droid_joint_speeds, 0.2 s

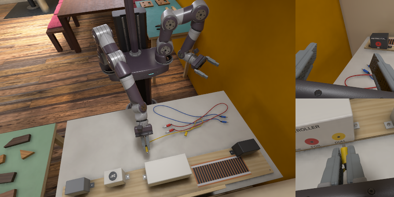R joints -20 17 86 35 65 -18 129, 607 -60 102, 77 -2 -63, -2 -100 1, 13. L joints 79 7 56 134 -48 -97 144, 278 435 259, 85 52 -7, 45 -80 -40, 94. Torso joints 722. Base. Camera 878 -73 897, -60 9 -79, 21 98 -5

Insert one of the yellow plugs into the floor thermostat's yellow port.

[-0.01, 0.00, 0.00, 0.00, 0.00, -0.01, 0.00, 1.00, 0.02, 0.00, 0.00, -0.01, -0.02, 0.01, 0.00, 0.00, 0.000, 0.000, -0.294, 0.00]
